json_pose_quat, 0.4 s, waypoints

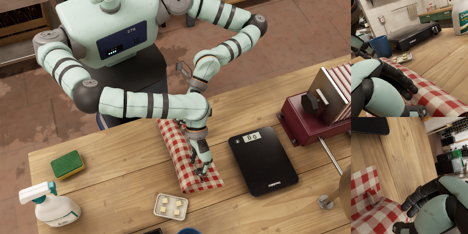R 626 1 94, -2 -37 -93, 100 5 -5, 18, tips 13 24 104, 18 55 105, 4 55 106. L 433 45 67, -9 -52 -85, -86 47 -20, 19, tips 13 -24 104, 18 -55 105, 4 -55 105. Base. Camera 938 -212 1073, -44 22 -87, 49 87 -3
{"right": {"position": [0.626, 0.001, 0.094], "rotation": [0.121, 0.674, 0.714, -0.146], "gripper": 0.018, "thumb": [0.013, 0.024, 0.104], "index": [0.018, 0.055, 0.105], "middle": [0.004, 0.055, 0.106]}, "left": {"position": [0.433, 0.045, 0.067], "rotation": [0.172, 0.466, -0.841, 0.216], "gripper": 0.019, "thumb": [0.013, -0.024, 0.104], "index": [0.018, -0.055, 0.105], "middle": [0.004, -0.055, 0.105]}, "base": [0.000, 0.000, 0.000]}

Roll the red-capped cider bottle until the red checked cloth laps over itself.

{"right": {"position": [0.580, -0.033, 0.108], "rotation": [0.105, 0.535, 0.838, 0.006]}, "left": {"position": [0.439, 0.079, 0.116], "rotation": [0.118, 0.495, -0.848, 0.144], "thumb": [0.013, -0.023, 0.105], "middle": [0.004, -0.056, 0.105]}}
